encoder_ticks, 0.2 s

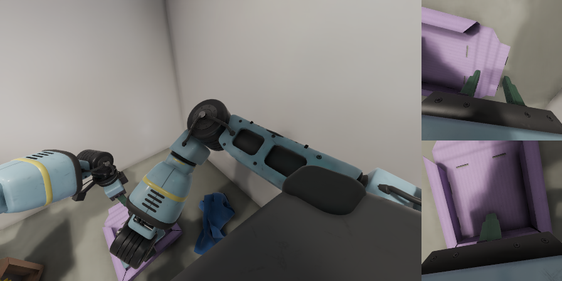R joints 113 -5 -126 104 61 -60 113, 384 56 16, 32 6 -94, 17 -98 0, 0. L joints 113 8 -126 62 -67 63 -34, 575 93 45, -5 -1 -100, 98 17 -5, 50. Torso joints 457. Base. Camera 153 -47 583, 64 -41 -65, -55 -84 0
3333,1993,619,3235,2743,1365,3328,0,3332,2144,620,2754,1291,2760,1658,50,457,0,0,2048

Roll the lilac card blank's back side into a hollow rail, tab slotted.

3322,1987,603,3242,2742,1373,3340,0,3333,2142,620,2751,1291,2763,1659,50,457,0,0,2048
